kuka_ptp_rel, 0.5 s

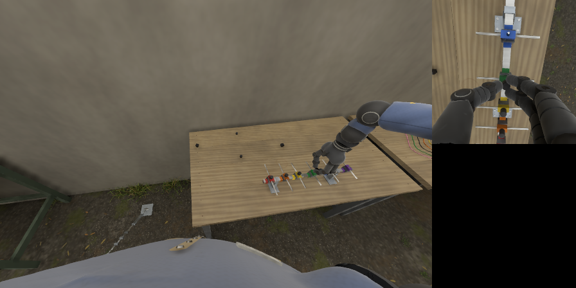R joints 105 67 -123 116 -69 -4 -60, 610 -469 156, 0 0 -100, -96 -29 0, 4, tips 0 -14 176, 15 13 177, -15 13 178. Torso joints 861. Base. Camera 132 3 832, 63 10 -77, 16 -99 -1

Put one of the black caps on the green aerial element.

PTP_REL {A1 -0.41, A2 -0.06, A3 -0.02, A4 -0.13, A5 0.32, A6 -0.25, A7 -0.09}
GRIP(0.0)
